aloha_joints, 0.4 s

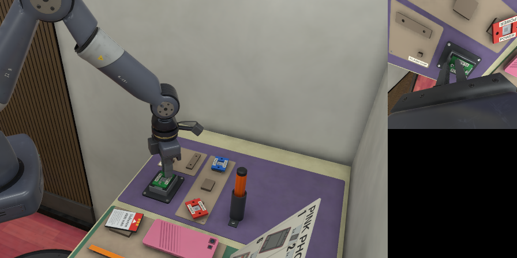R joints 14 46 90 0 44 168, 500 -110 43, 0 -1 -100, -3 -100 1, 16. Torso joints 524. Base. Camera 267 -829 714, 33 75 -57, 92 -39 1
[0.243, 0.799, 1.573, -0.006, 0.767, 2.936, 0.15, 0.524, 0.000, 0.000, 0.000]

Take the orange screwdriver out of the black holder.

[0.243, 0.794, 1.574, -0.007, 0.771, 2.946, 0.19, 0.524, 0.000, 0.000, 0.000]
